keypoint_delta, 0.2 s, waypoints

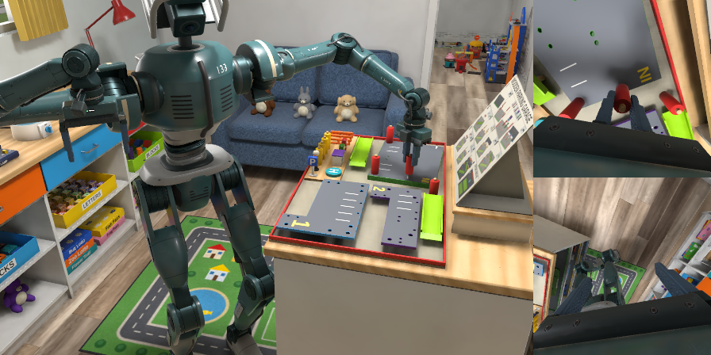R -397 453 1030, -1 100 0, -95 -1 -32, 110. L 447 707 1463, 0 100 0, 52 0 -85, 26. Base. Camera 800, -1 46 89, 100 3 0

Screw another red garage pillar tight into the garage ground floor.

R500500500 L498504502496500507503500494
